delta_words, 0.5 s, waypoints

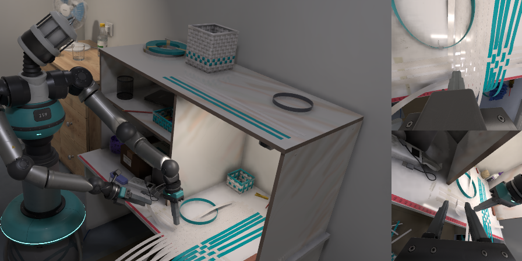R -101 1001 1280, 83 48 27, 55 -64 -54, 40. L 31 1028 1213, 19 96 -19, 69 -27 -67, 0. Camera 1569, 5 45 89, 99 -11 0

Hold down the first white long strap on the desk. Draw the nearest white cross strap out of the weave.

R right 10 down 6 away 3 tipaway 0 close 40 L down 29 away 1 tipaway 0
